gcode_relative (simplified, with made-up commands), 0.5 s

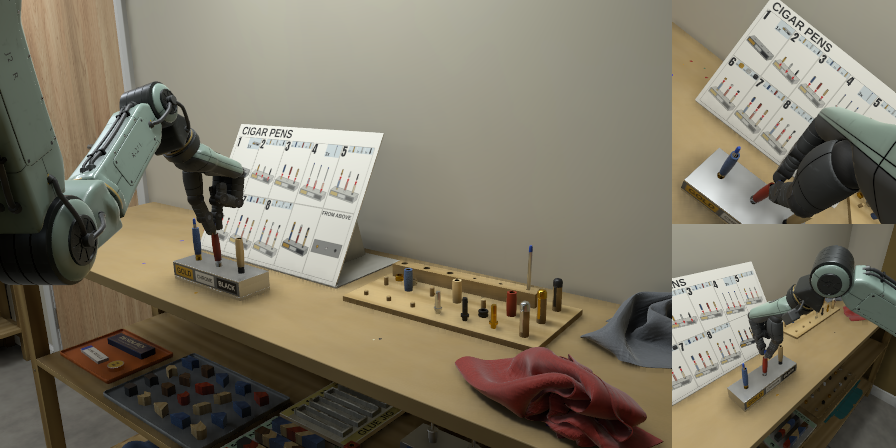R 421 431 123, 4 7 -100, 89 45 7, 0, tips 19 43 149, 22 62 150, 8 53 77, -13 51 68. Camera 134 -702 414, 41 88 -26, 90 -43 -4

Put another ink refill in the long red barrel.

G91 G1 X0.0 Y0.3 Z-0.7
M100 (thumb) -0.4 -5.1 1.3
